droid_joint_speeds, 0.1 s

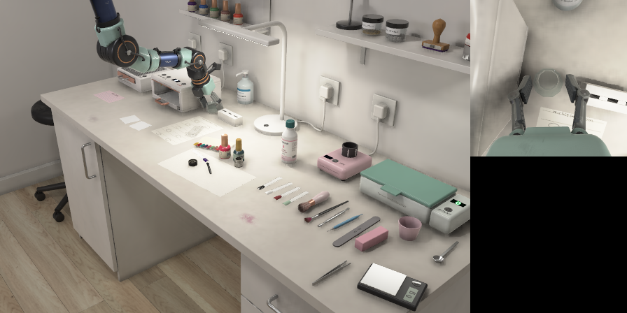R joints -6 6 73 4 -53 -10, 458 66 776, 42 11 -90, 25 -97 0, 62. Torso joints 469. Base. Camera -623 -1391 1511, 56 69 -46, 77 -64 -1

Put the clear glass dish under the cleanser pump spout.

[0.00, 0.00, 0.00, 0.00, 0.00, 0.00, 0.35, 0.000, 0.000, 0.000, 0.00]
